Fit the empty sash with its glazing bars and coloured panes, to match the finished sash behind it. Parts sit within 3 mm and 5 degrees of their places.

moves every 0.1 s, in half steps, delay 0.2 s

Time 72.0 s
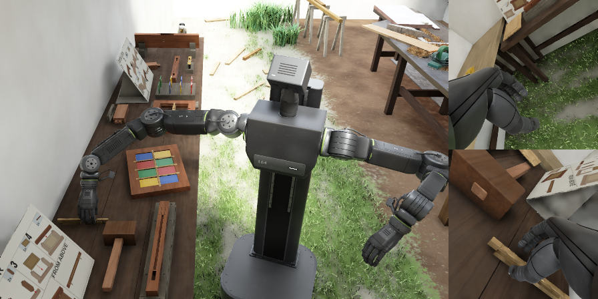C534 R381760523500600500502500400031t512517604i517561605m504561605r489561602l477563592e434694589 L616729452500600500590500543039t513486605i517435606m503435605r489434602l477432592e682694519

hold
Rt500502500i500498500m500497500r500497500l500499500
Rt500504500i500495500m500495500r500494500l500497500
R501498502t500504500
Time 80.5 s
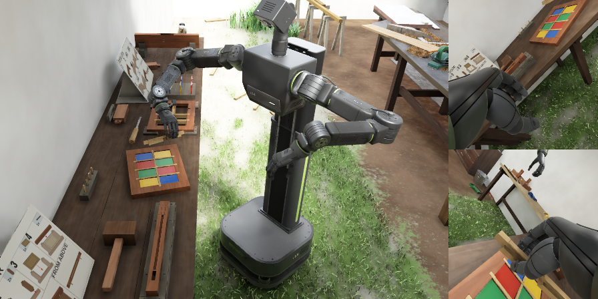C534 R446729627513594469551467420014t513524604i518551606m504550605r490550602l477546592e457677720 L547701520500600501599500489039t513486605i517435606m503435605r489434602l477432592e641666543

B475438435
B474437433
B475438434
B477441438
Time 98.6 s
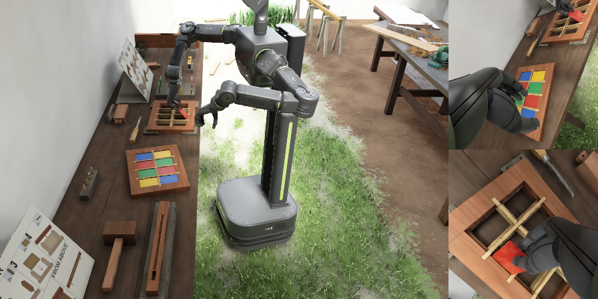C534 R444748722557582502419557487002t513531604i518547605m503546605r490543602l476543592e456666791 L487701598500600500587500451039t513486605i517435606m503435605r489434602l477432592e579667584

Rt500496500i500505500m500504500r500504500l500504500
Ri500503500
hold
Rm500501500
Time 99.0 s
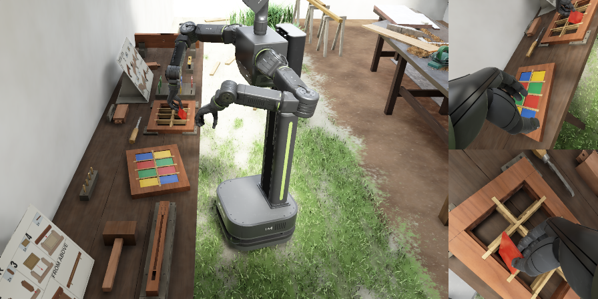C534 R445748722557582502419557487009t513528605i518551605m503549605r490547602l476547592e456666791 L487701598500600500587500451039t513486605i517435606m503435605r489434602l477432592e579667584

R501500502501502502500t500498500i500503500m500503500r500504500l500504500
R496504499504510513500t500497500r500506500l500506500
R489512499509520527500m500503501l500506500
R489520499508520537500t500496500i500503500m500504501r500506500l500507500
R490526501505514542500t500498500i500502500r500503500
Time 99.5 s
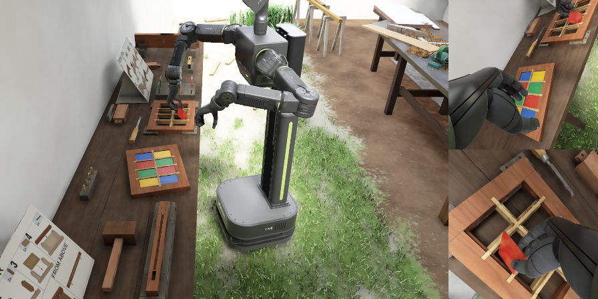C534 R444748722556583502418556488014t513526604i518554605m503552605r490551602l476551592e456666791 L487701599500600500587500451039t513486605i517435606m503435605r489434602l477432592e579667584

R494530502502506546500t500495500i500504500m500505500r500505500l500506500e498514492
R496530501498502545500t500498500i500501500m500502500r500502500l500502500
R498528501497500543500t500494500i500505500m500505500r500505500l500505500
R499524498498500539500t500498500i500502500m500502500r500501500l500502500
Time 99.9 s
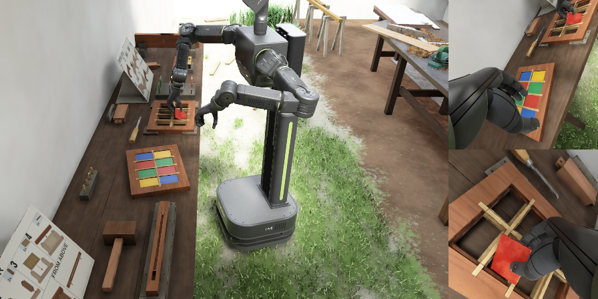C534 R442752722538593501407538498021t513522604i518557605m503556605r490557602l476558592e456667789 L487701598500600500587500451039t513486605i517435606m503435605r489434602l477432592e579667584

R497518499500500532500t500494500i500506500m500506500r500506500l500506500
R496512501500500525500t500499500i500501500m500502500r500502500l500502500
R494506502499500515500t500494500i500505500m500506500r500506500l501506500
R494502502t500496500
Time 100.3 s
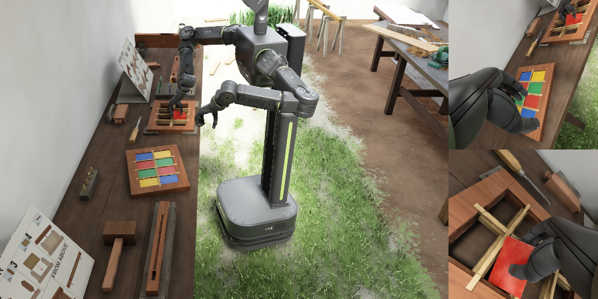C534 R441756721517599501402517498030t513518604i518561606m503561605r490561602l476563592e456671788 L487701598500600500587500451039t513486605i517435606m503435605r489434602l477432592e579667584

hold
hold
hold
R501498502
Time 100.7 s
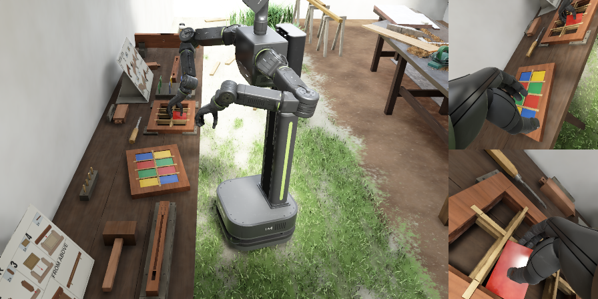C534 R439757721511599500401511498040t513513604i518565606m503566605r489566602l477568592e456673788 L487701598500600500587500451039t513486605i517435606m503435605r489434602l477432592e579666584

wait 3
R496482501
R492464501499498503500t500504500i500497500m500497500r500497500l500499500
R492444501496486508500t500506500i500494500m500491500r500492500l500493500
R494436502492470515500m500489500r500490500l500490500e513460540
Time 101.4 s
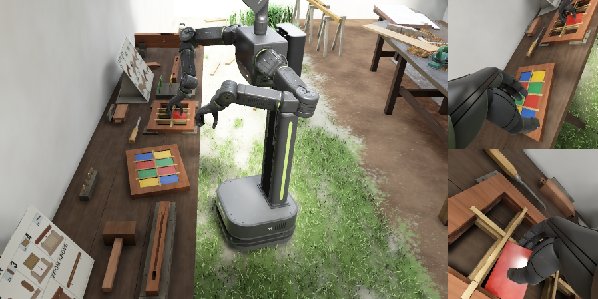C534 R439756721511599500401511498041t513513604i518566606m503566605r489566602l477568592e456673788 L487701598500600500587500451039t513486605i517435606m503435605r489434602l477432592e579667584

R500442506488452521500t500505500i500494500m500494500r500495500l500491500
R505452509485438526500t500504500i500494500m500496500r500496500l500497500
R507466515482432529500t500504500i500496500l500498500
R510478518480428530500t500501500
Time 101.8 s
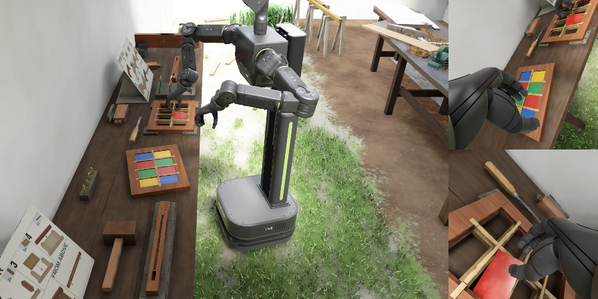C534 R437747721503600497402503481026t513519605i518559606m503557606r489558602l477559592e458668793 L487701598500600501587500451039t513486605i517435606m503435605r489434602l477432592e579666584

R510488524481428531500t500505499i500496499m500498499e571508591
R509494529481426531500t500502500i500499500m500500499
R510498532481428531500
R509500535481428531500i500502500m500501500
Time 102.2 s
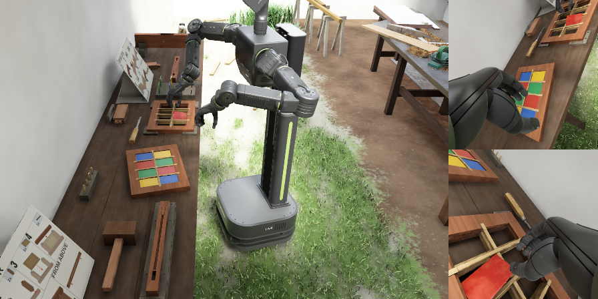C534 R438743723490599486417484447019t513523604i518554605m503555605r489556602l477558592e466666806 L487701599500600500587500451039t513486605i517435606m503435605r489434602l477432592e579666584

R510502530483438526500
R509504527486446521500
R509504522489456518500
R507504521490460516500
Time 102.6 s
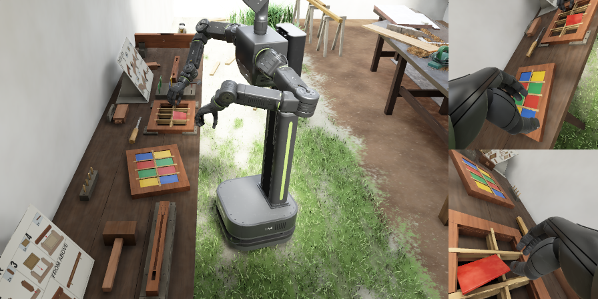C534 R439743727482594471445466423019t513523605i518555605m503555605r489556602l477558592e477669817 L487701599500600500587500451039t513486605i517435606m503435605r489434602l477432592e579666584

R505504522493462517500
R505504523493462517500
R503502522493462517500
R503502522489458518500
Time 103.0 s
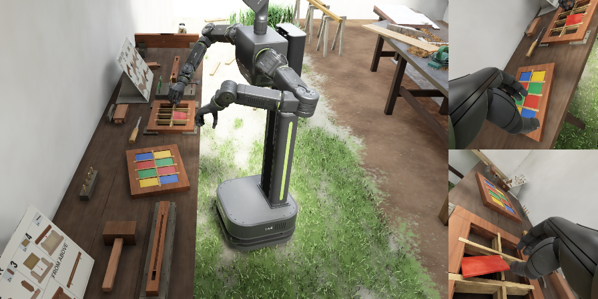C534 R440744729482591462467458415020t513523605i518556605m503555605r489556602l477558592e486676821 L487701599500600500587500451039t513486605i517435606m503435605r489434602l477432592e579666584

R502504520485450524500
R502512518481440527500
R500524515480432530500
R501532510481434527500
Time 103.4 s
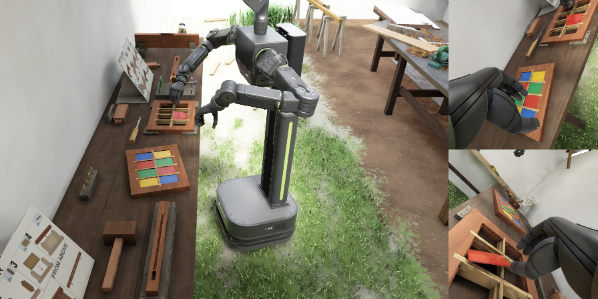C534 R440744732483587455489453413020t513523605i518556605m503555605r489556602l477558592e492683822 L487701599500600500587500451039t513486605i517435606m503435605r489434602l477432592e579666584

R502534506486446521500
R503528503490464516500
R503518501
hold
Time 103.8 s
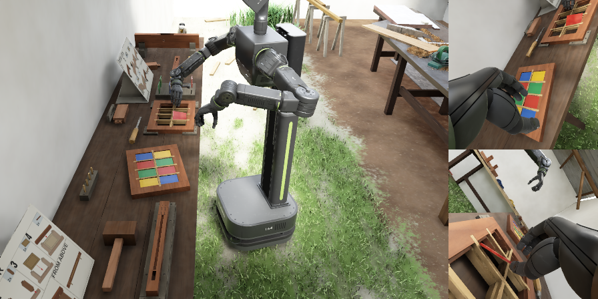C534 R440749734489579440528445422020t513523605i518556605m503555605r489556602l477558592e490693817 L487701599500600500587500451039t513486605i517435606m503435605r489434602l477432592e579666584

hold
R503500501500498500500
hold
hold
hold
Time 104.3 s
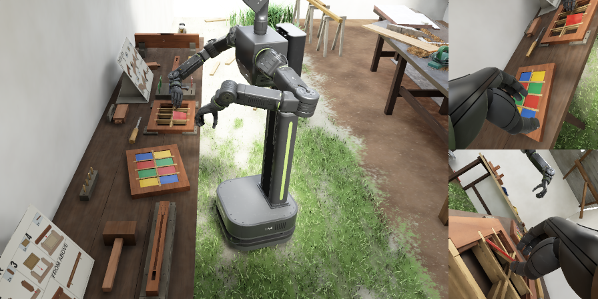C534 R440750734490578438534444424020t513523605i518556605m503555605r489556602l477558592e489695814 L487701599500600500587500451039t513486605i517435606m503435605r489434602l477432592e579666584

R502502499t500502499r500498500l500498500
R501504496t500507499i500497500m500499500
R502508493t500501500i499500500m500501500r500499500
R501510491t500504499i500498499m500499500
R501512491t500497500i500500501
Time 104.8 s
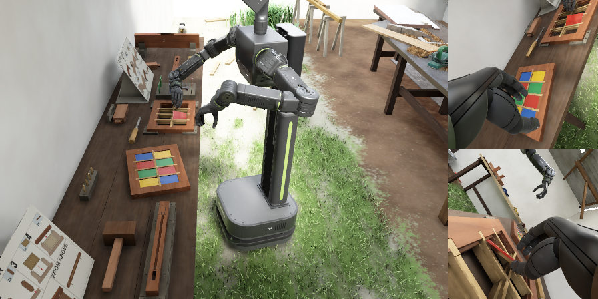C534 R441751733491578438534444424017t513525604i518555605m503555605r489555602l477556592e489696814 L487701599500600500587500451039t513486605i517435606m503435605r489434602l477432592e579666584

R502512493i500500501
R504512492t500497501i500501500m500500501l500499500
R503512491t500500501i500498499m500500501r500499500
R503510489t500505499i500496499m500499500
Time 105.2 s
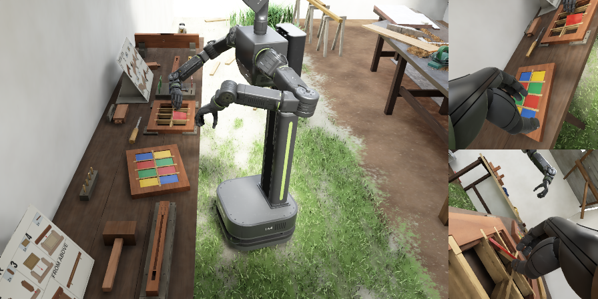C534 R440753732491578438534444424016t513526604i518554606m503555605r489555602l477556592e488697813 L487701599500600500587500451039t513486605i517435606m503435605r489434602l477432592e579666584

R503510489t500501500i500499500
R501508489t500505499i500497500m500497499r500499500
R503508489t500498501i500501501m500499500
R502508487i500501500
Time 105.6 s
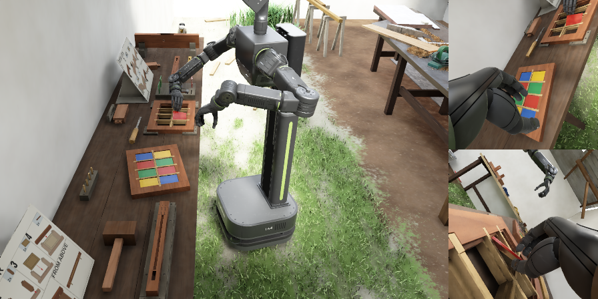C534 R441754730491578438534444424013t513528604i518552605m503554605r490554602l477555592e488699811 L487701599500600500587500451039t513486605i517435606m503435605r489434602l477432592e579666584

R502508487
R503508489
R501504491
hold
